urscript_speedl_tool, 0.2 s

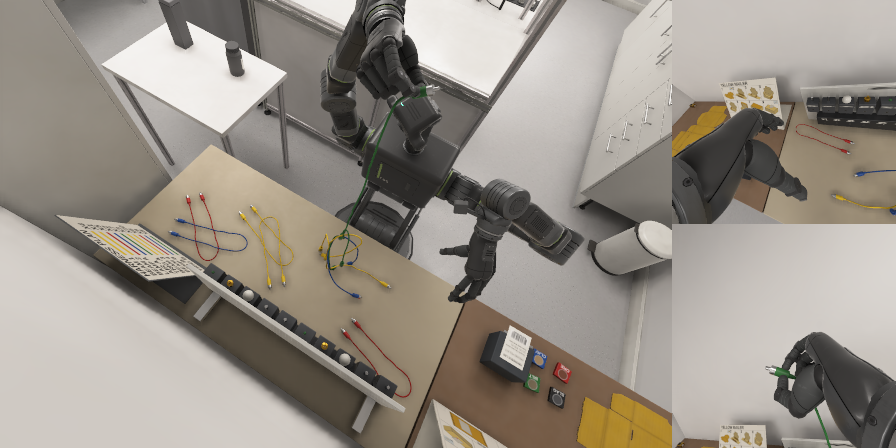R 147 311 355, 52 33 -79, -64 -46 -62, 2, tips 17 34 106, 18 56 109, 6 45 63, -10 43 56, -22 42 51. L 343 718 228, -28 96 -2, -7 0 100, 96, tips 15 12 123, 21 -106 124, 4 -106 125, -13 -107 122, -28 -104 102. Base. Camera 1105, 8 89 44, 100 -9 0

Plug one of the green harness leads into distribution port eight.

speedl(in_tool([0.000, 0.000, 0.000, 0.00, 0.00, 0.00]), a=5) # right
rq_move(255) # right
set_thumb([0.000, 0.000, 0.000]) # right
set_index([0.000, 0.000, 0.000]) # right
set_middle([0.000, 0.000, 0.000]) # right
set_ring([0.000, 0.000, 0.000]) # right
set_little([0.000, 0.000, 0.000]) # right
speedl(in_tool([0.000, 0.000, 0.000, 0.00, 0.00, 0.00]), a=5) # left
rq_move(0) # left
set_thumb([0.000, 0.000, 0.000]) # left
set_index([0.000, 0.000, 0.000]) # left
set_middle([0.000, 0.000, 0.000]) # left
set_ring([0.000, 0.000, 0.000]) # left
set_little([0.000, 0.000, 0.000]) # left
set_base([0.000, 0.000, 0.00])
